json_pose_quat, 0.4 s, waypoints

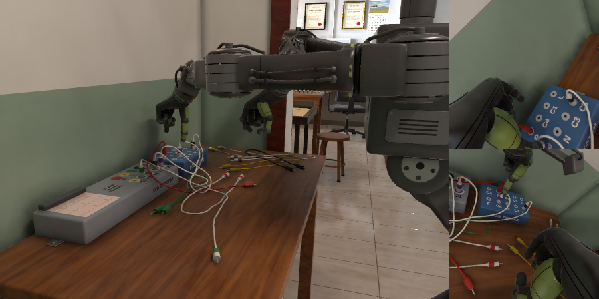R 381 -114 131, 3 5 -100, 86 -52 0, 13, tips 18 27 106, 17 67 108, 6 43 74, -10 40 66, -21 39 59. L 637 -130 116, 12 -9 -99, -85 51 -15, 50, tips 15 -2 124, 15 -90 125, 6 -44 75, -10 -40 66, -21 -40 59. Base. Camera 133 888 333, 31 -92 -23, -95 -32 1
{"right": {"position": [0.381, -0.114, 0.131], "rotation": [0.015, -0.870, -0.492, -0.024], "gripper": 0.013, "thumb": [0.018, 0.027, 0.106], "index": [0.017, 0.067, 0.108], "middle": [0.006, 0.043, 0.074], "ring": [-0.010, 0.040, 0.066], "little": [-0.021, 0.039, 0.059]}, "left": {"position": [0.637, -0.130, 0.116], "rotation": [0.031, -0.493, 0.867, -0.069], "gripper": 0.050, "thumb": [0.015, -0.002, 0.124], "index": [0.015, -0.090, 0.125], "middle": [0.006, -0.044, 0.075], "ring": [-0.010, -0.040, 0.066], "little": [-0.021, -0.040, 0.059]}, "base": [0.000, 0.000, 0.000]}

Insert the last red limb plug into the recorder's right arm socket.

{"right": {"position": [0.368, -0.043, 0.069], "rotation": [0.013, -0.951, -0.306, -0.038]}, "left": {"position": [0.617, -0.114, 0.153], "rotation": [0.021, -0.502, 0.860, -0.085], "gripper": 0.048, "thumb": [0.015, -0.004, 0.124], "index": [0.015, -0.089, 0.123], "ring": [-0.010, -0.040, 0.065]}}
